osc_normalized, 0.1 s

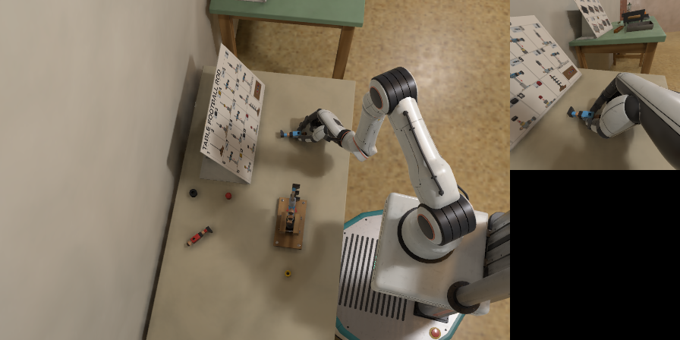R 501 -366 27, 67 16 -73, 24 -97 1, 3, tips 21 47 176, 23 81 178, 9 62 97, -14 57 87, -30 57 78. Base. Camera 404 454 1759, 12 -34 -93, -97 -25 -4

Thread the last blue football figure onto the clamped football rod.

[-0.020, 0.031, 0.074, 0.001, 0.000, 0.068, 0.99, 0.000, 0.000, 0.000, 0.000, 0.000, 0.000, 0.000, 0.000, -0.007, 0.000, 0.000, -0.008, 0.000, 0.001, -0.007, 0.000, 0.000, 0.000]
